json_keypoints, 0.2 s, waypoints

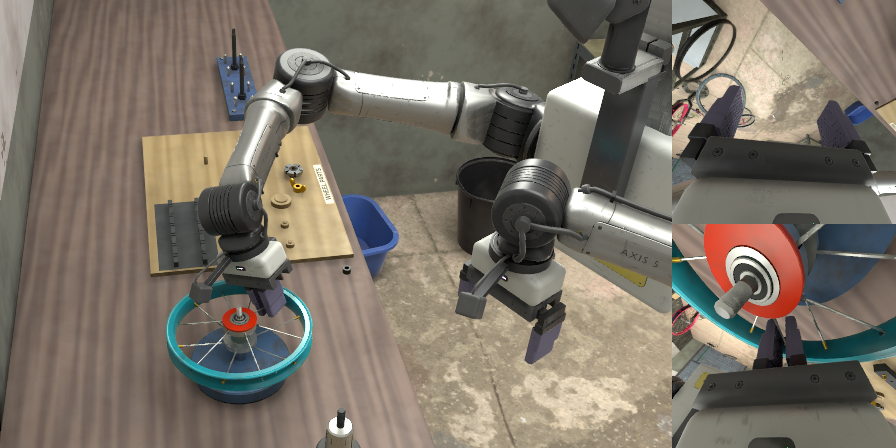R 561 -242 934, -19 30 -93, 28 -90 -35, 8. L 500 135 1139, 0 0 -100, 0 -100 0, 94. Base. Camera 1157 561 1830, -54 -60 -60, -77 64 5
{"right": {"points": [583.8, -278.6, 1046.0, 557.1, -229.7, 938.8, 565.0, -255.1, 929.0]}, "left": {"points": [499.7, 135.6, 1259.4, 499.7, 78.5, 1139.5, 499.6, 192.5, 1139.4]}, "base": [0.0, 0.0, 0.000]}

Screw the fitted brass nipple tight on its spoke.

{"right": {"points": [568.7, -220.0, 1053.5, 558.6, -226.3, 933.2, 563.9, -254.6, 937.8]}, "left": {"points": [499.7, 135.9, 1259.8, 499.8, 78.8, 1139.8, 499.7, 192.8, 1139.7]}}
